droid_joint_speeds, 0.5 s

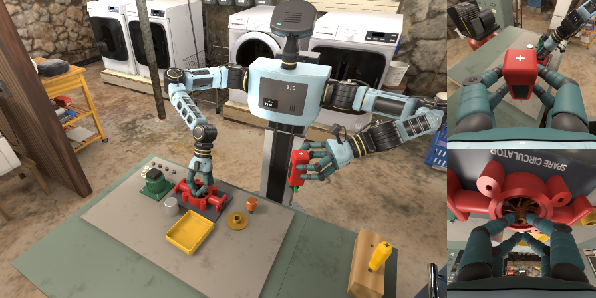R joints 100 48 -113 109 -115 58 153, 547 -169 70, 46 6 -89, -14 99 0, 12, tips 19 -15 130, 19 13 130, -19 6 130, -19 -5 131. L joints 107 76 -98 109 -41 45 -138, 516 172 297, 38 -81 -44, -91 -42 -1, 35, tips 19 24 130, 19 -27 131, -19 -26 131, -19 24 131. Torso joints 725. Base. Camera 1096 223 766, -71 -36 -60, -44 90 -2

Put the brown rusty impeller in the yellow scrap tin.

[0.11, -0.11, 0.13, -0.20, 0.27, 0.11, -0.22, 1.00, 0.000, 0.010, -0.005, 0.000, -0.012, -0.007, 0.000, -0.013, -0.008, 0.000, 0.013, -0.008, 0.00, 0.00, 0.00, -0.01, 0.00, 0.00, -0.01, 0.82, 0.000, 0.000, 0.000, 0.000, 0.000, 0.000, 0.000, 0.000, 0.000, 0.000, 0.000, 0.000, 0.000, 0.000, 0.000, 0.000]
